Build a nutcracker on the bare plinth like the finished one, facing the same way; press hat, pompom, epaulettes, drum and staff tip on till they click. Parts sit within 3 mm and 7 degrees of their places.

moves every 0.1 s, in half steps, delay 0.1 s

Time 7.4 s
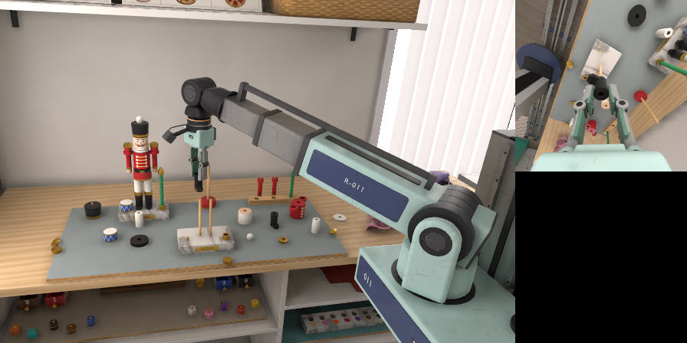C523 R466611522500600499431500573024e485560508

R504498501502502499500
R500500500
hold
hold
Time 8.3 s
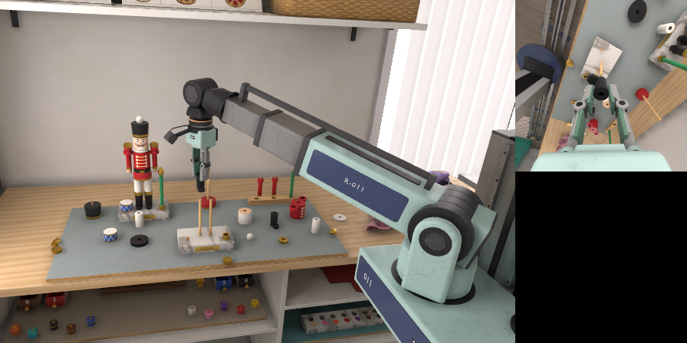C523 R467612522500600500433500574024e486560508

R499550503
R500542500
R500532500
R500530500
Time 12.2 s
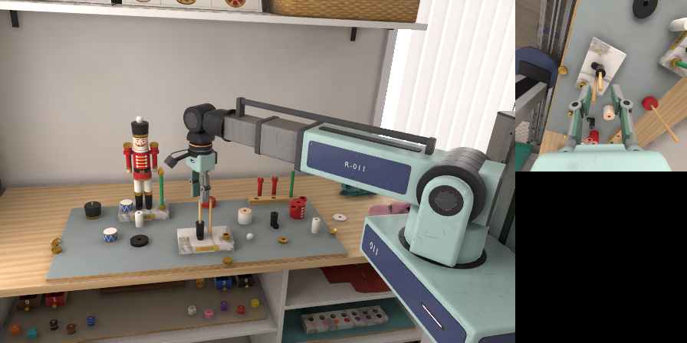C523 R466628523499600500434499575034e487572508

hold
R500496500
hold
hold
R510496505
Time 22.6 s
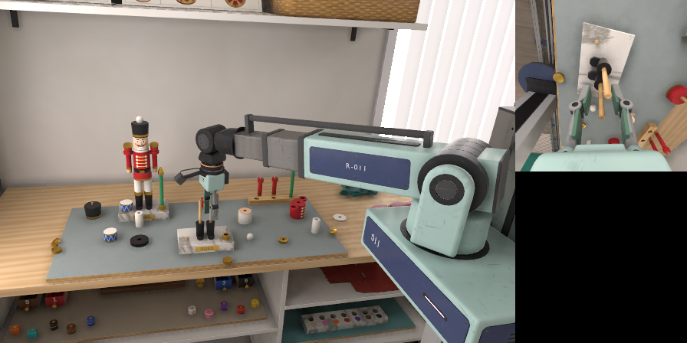C523 R474641524499600502454498589034e494581508

R487406498500502500509
R465432497
R440460496
R408490494498504501500
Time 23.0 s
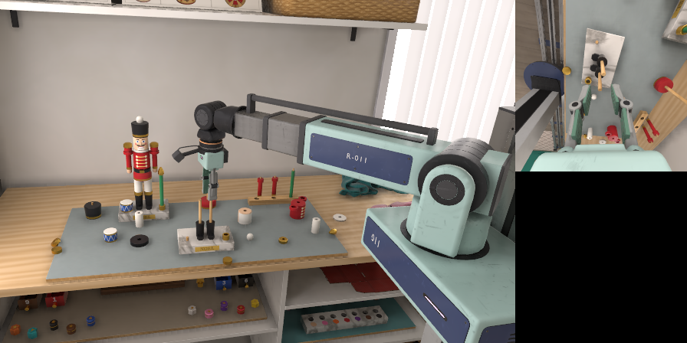C523 R472625524499600502455497589034e493568508

R382514492499506503500
R357532488499508503500
R344542488499508503500
R336546486497510503500
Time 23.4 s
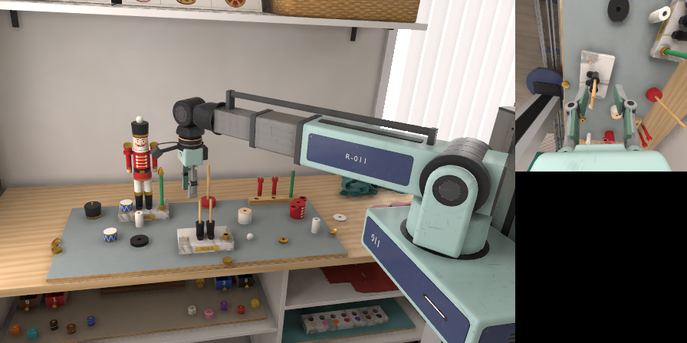C523 R456626523498600502457498590043e478568508

R334548487497510505500
R332548488497512505500
R331546486497512505500
R331546486497512505500
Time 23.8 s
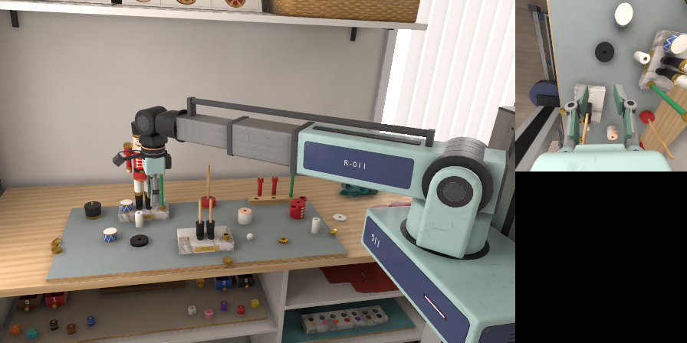C523 R430633521497600501462498593043e454575508

R333548485497512505500
R334548487497512505500
R334548487499512504500
R332548488499510503500
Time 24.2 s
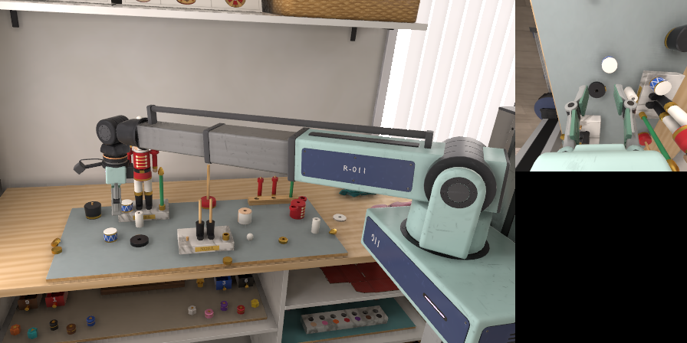C523 R404640518495600500468499595043e430581508

R334548487499510503500
R343548488497508503500
R357546488497508503500
R383546490
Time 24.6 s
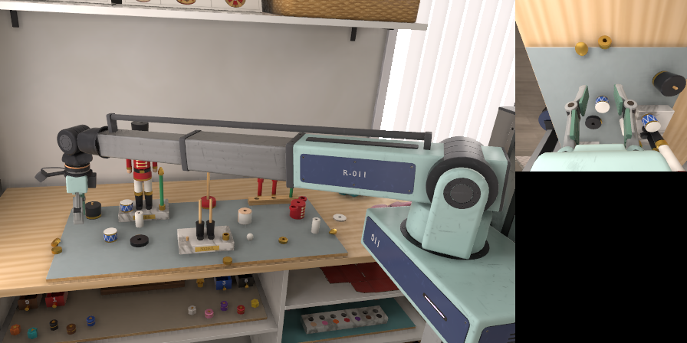C523 R378648516493600499474499596043e405588507

R409546492499504503500
R441542494
R468536498501502502500
R485522501
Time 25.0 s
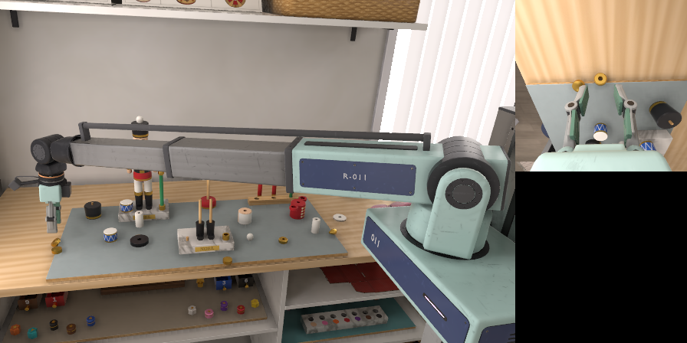C523 R362655515492600498476500597043e389595507

R494512500
hold
hold
hold
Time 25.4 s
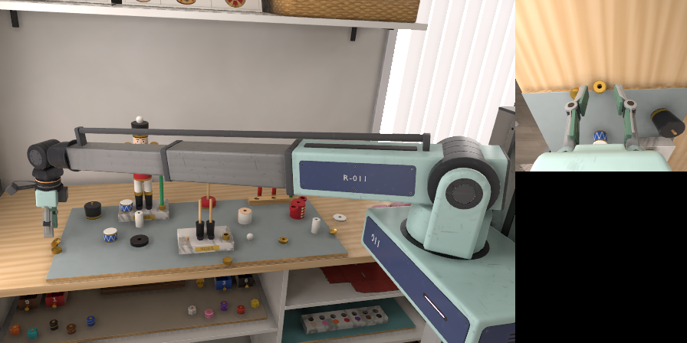C523 R360658515492600498477500597043e388598507

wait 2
R502506499
R503516497
R505532496500498500500
R503544495
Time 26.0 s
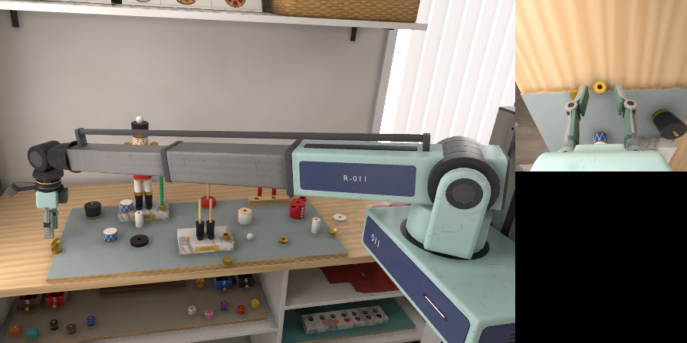C523 R360659514492600499477500597043e388598507

R501544497
R501536497
R500522500
hold
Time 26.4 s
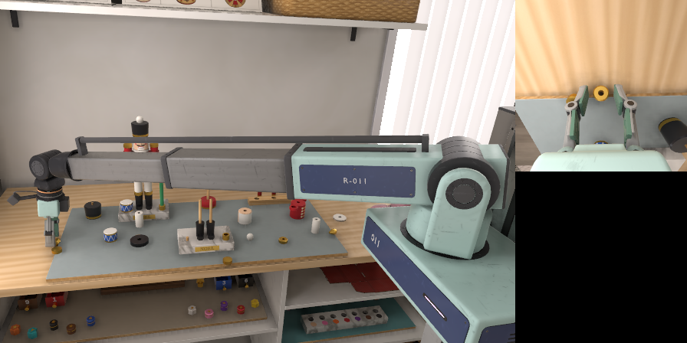C523 R360665514492600498476500597043e388604506

R500504500
R500502500500500500460
R500500500500500500460
R500500500500500500460
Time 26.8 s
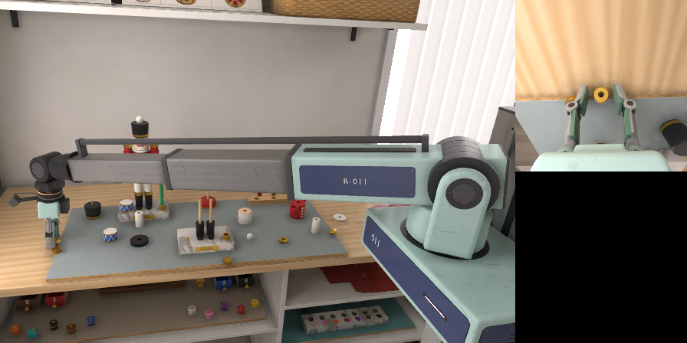C523 R360666514492600498476500597035e388605506

R500500500500500500473
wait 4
R500490500
R503478501
R513456500499500503500
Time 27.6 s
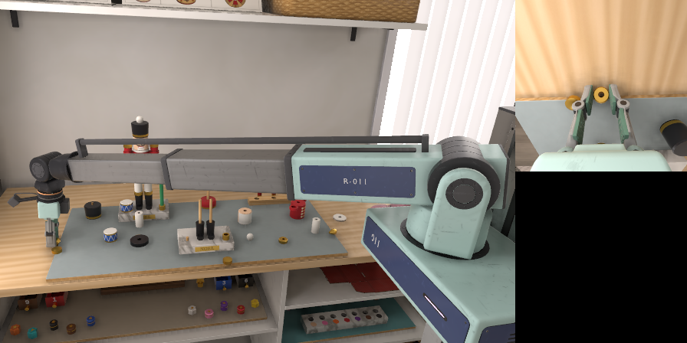C523 R360666514492600498476500597027e388605506

R530438503498500507500
R563430505497500511500
R595430507495500516500
R623434508494500521500
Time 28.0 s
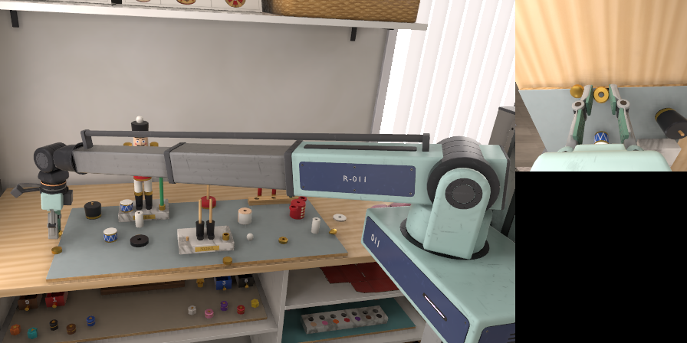C523 R364658514489599498476500597027e394598507

R637438508494500525500
R646442509493500530500
R648446509493502532500
R649446510492502532500
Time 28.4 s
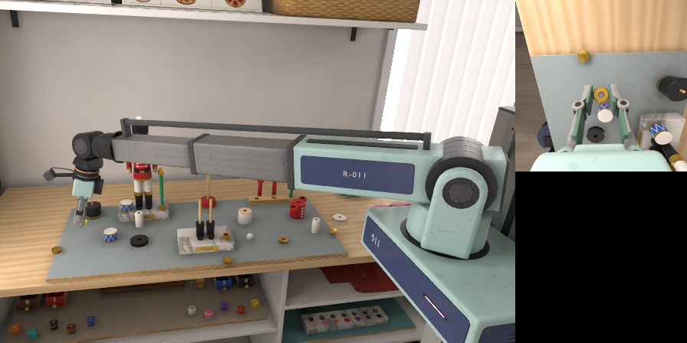C523 R384648516477597494476500597027e420590509

R646446509492500532500
R646446509492500534500
R646446509492500534500
R646446509492500534500
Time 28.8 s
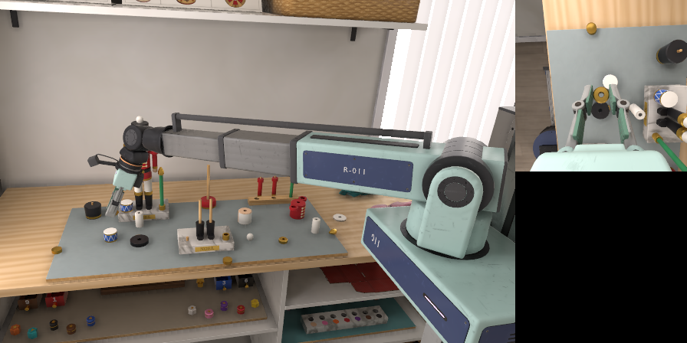C523 R407640518460591490476500597027e452585511

R649446510492500532500
R649446510493500532500
R649446510493502530500
R642448508494502525500
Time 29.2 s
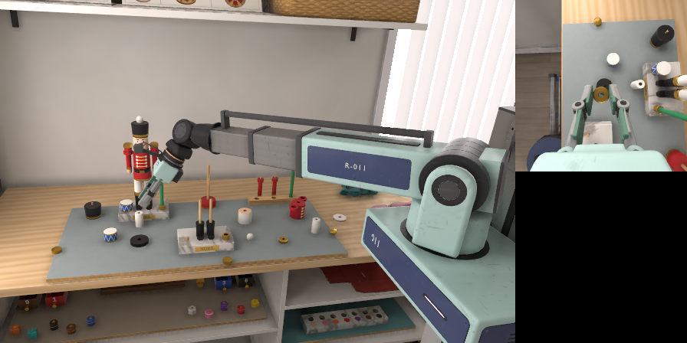C523 R430631519444582486476500597027e482582512

R633450507494500521500
R614458507497500516500
R594466505497500511500
R569476505499500509500
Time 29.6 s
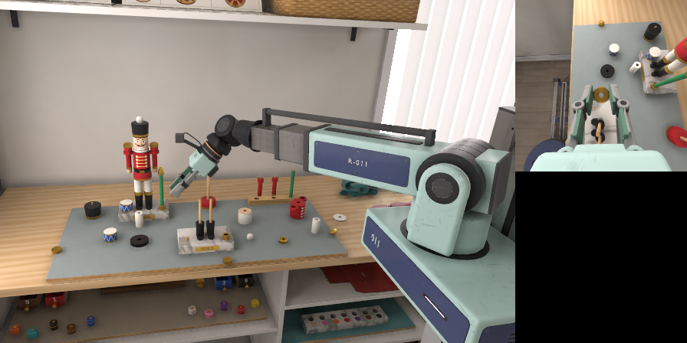C523 R452623521434574484477500597027e507579513

R547484503
hold
R513496500
hold
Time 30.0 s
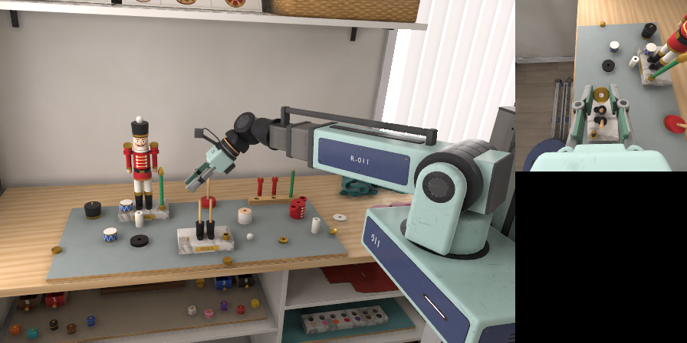C523 R461620521431571484477500597027e517577513

hold
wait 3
R509506503
R518514505
R530528507
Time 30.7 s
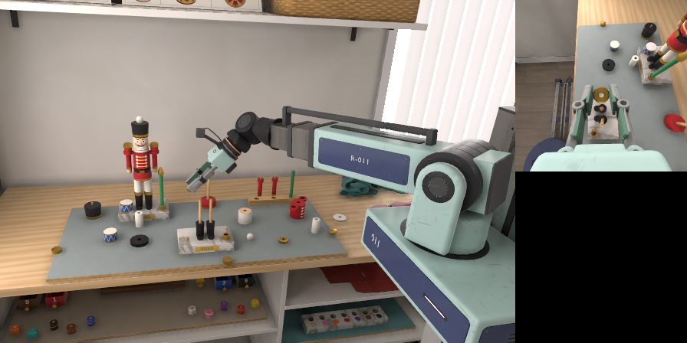C523 R462620521431571484477500597027e518577512

R534538508501500502500
R527540506
R518536503
R508534499
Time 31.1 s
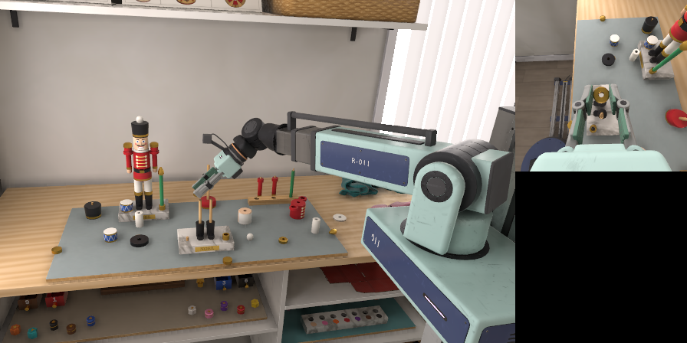C523 R466625523431570484477500597027e522582513

R502536499
R500552500
R500570500
R500582500
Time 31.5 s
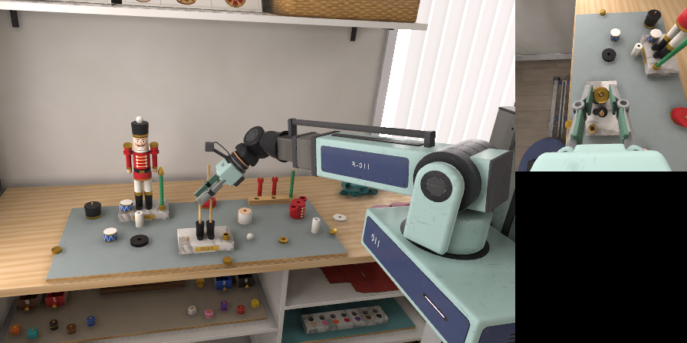C523 R467631523431570484477499597027e523586513

R500582500
R500568500
R500548500
R500528500
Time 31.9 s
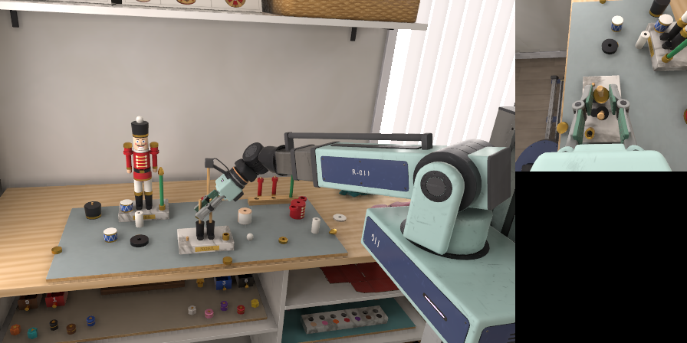C523 R467643523431570484477499597027e523597514

hold
hold
hold
R500502500500500500510
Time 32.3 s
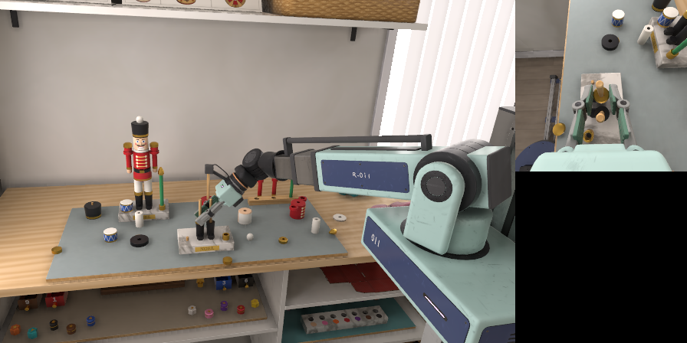C523 R467646523430570484477499597027e522599514

hold
hold
hold
hold
hold
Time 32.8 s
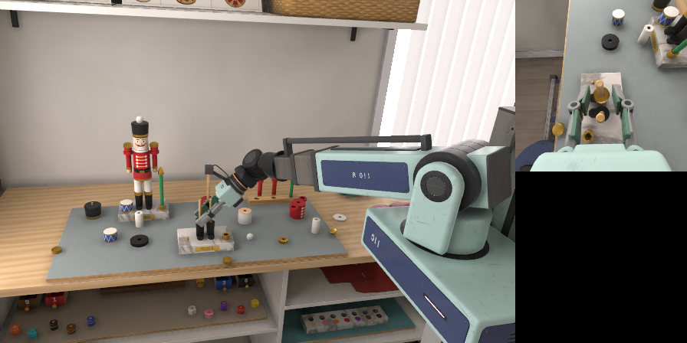C523 R467647523430570484477499597037e523600514

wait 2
R500490500
R500476500
R500450500
R502424499
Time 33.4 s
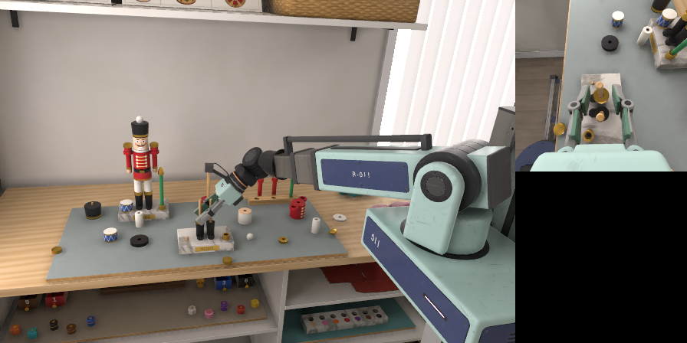C523 R467645523430570484477499597037e523599514

R500404500
R502394499499500498500
R511406501499500496500
R524428503500500494506
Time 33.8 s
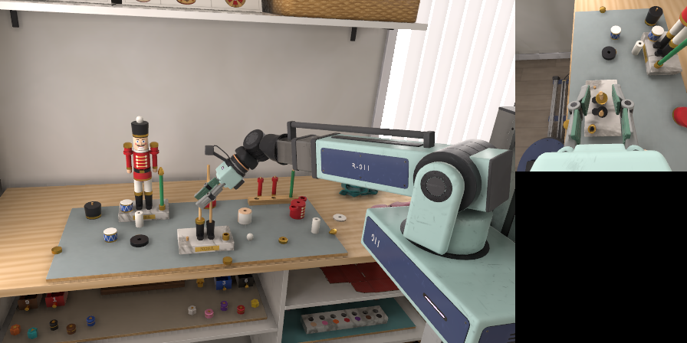C523 R467630523431571484477500597037e523588513

R546464506503500489500
R568496509505500482500
R590526513506500473500
R607548513508500466500
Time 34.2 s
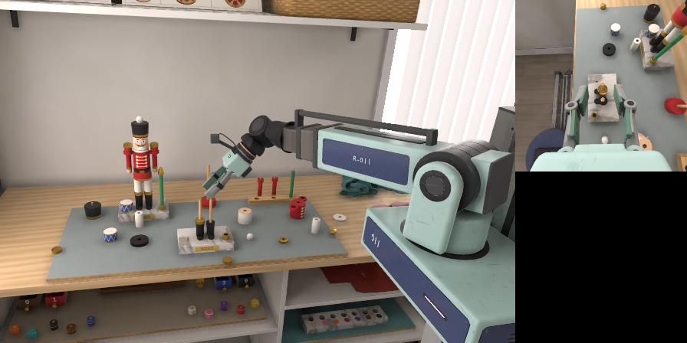C523 R475625524436575485477500597043e526579513

R618560514509500457500
R625566514510502453500
R625568516511502450500
R625568516510500448500
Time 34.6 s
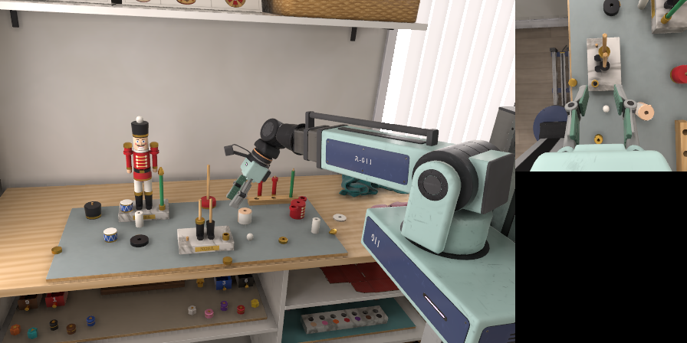C523 R493634526454588489477500597043e533580512

R628568517512500448500
R627568515510500448500
R623568515512500452500
R614566513510500459500
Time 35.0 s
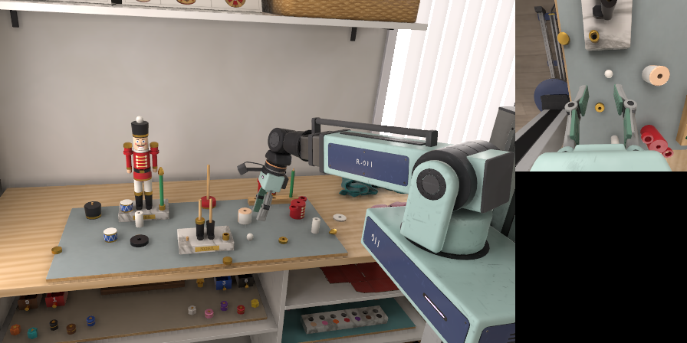C523 R512644528479598495478500597043e538584511

R597566513508500466500
R575560509506500475500
R549552507505500482500
R528538503
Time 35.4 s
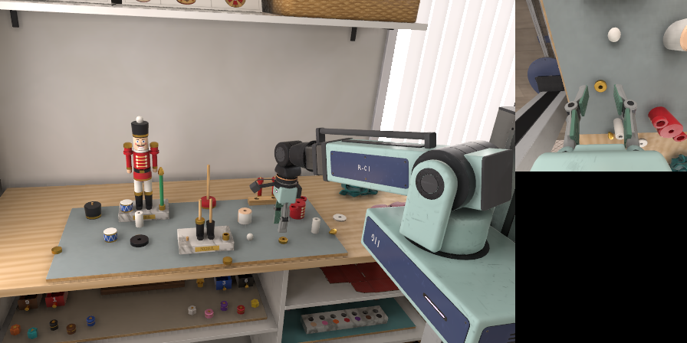C523 R527654530496600499478500597043e542590511

R513524502
hold
hold
hold
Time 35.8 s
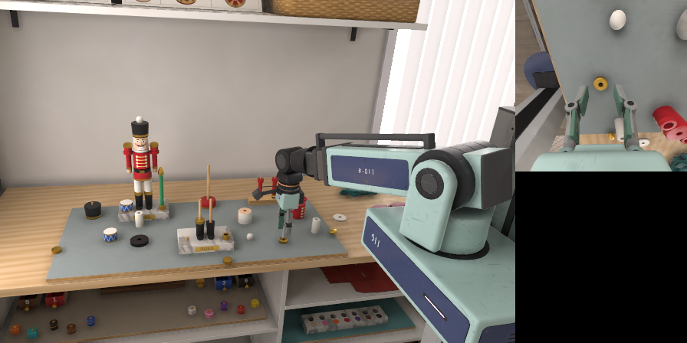C523 R530658531499600500478500597043e543594511

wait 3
R500508500
R500516500
R499528498
R501536497499502498500
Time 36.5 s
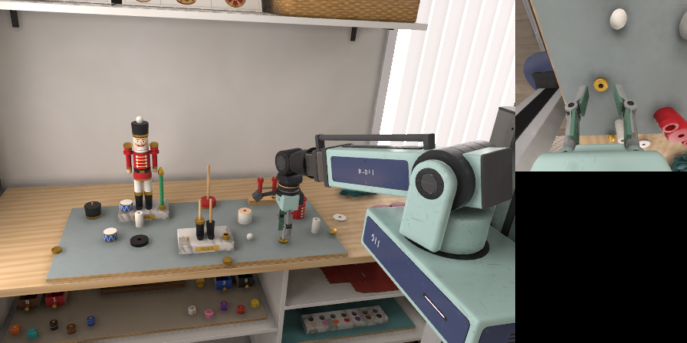C523 R530660531500600500478500597043e543595511

R500536500
R500530500
R500518500500500500500
hold
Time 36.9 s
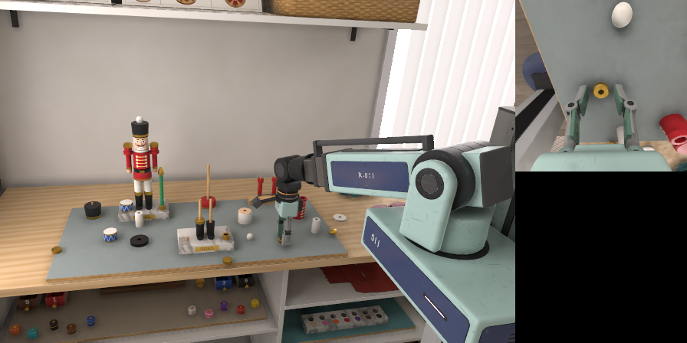C523 R530665531500600500478500598043e543600511

hold
hold
R500500500500500500460
R500500500500500500460
R500500500500500500460
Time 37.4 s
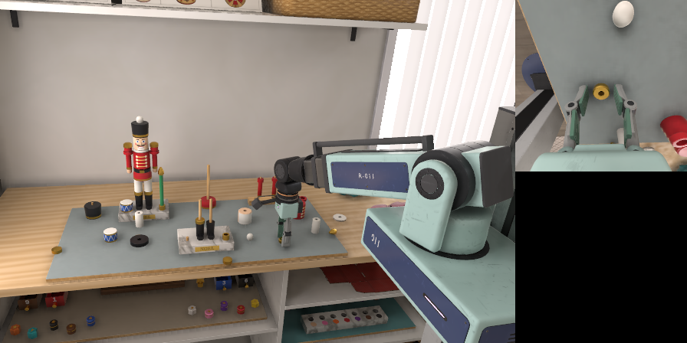C523 R530666531500600500478500598043e543600511

R500500500500500500460
R500500500500500500472
hold
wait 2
R500490500
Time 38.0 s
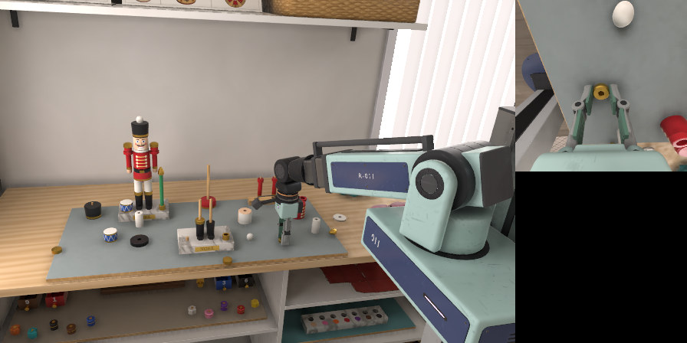C523 R530666531500600500478500598027e543600511

R497474499
R487450498
R470428497
R435410494
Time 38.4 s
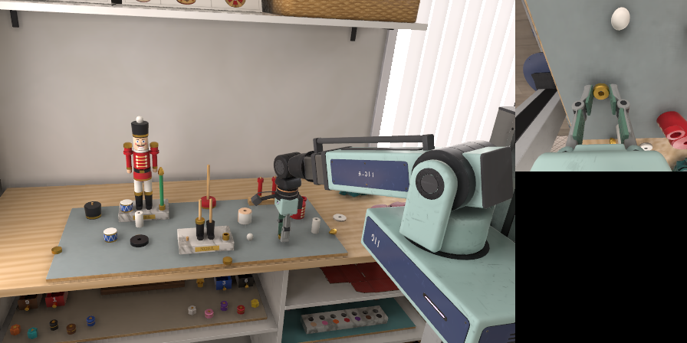C523 R529661530500600500478500598027e542598511

R402400490
R375398486
R358398483500498500500
R351398483
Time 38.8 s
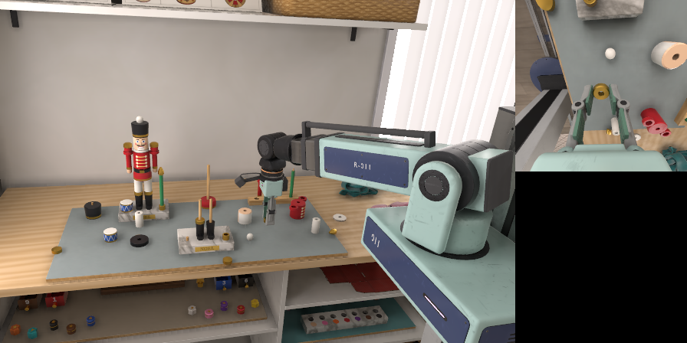C523 R514646529501600500478500598027e532586510

R347398483
R353402483
R362408484
R382422486
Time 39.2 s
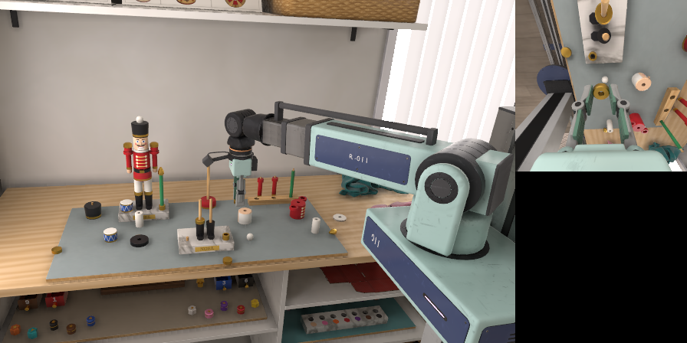C523 R491630526501600500477500597027e512573509

R402436490
R428454492
R450468495
R472482497
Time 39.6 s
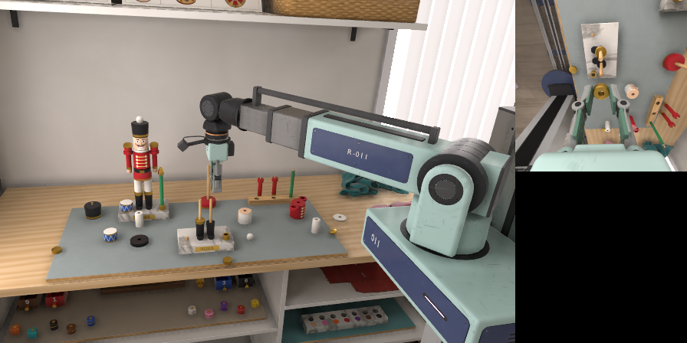C523 R476620524501600500477500597027e497564509

hold
hold
hold
hold
hold
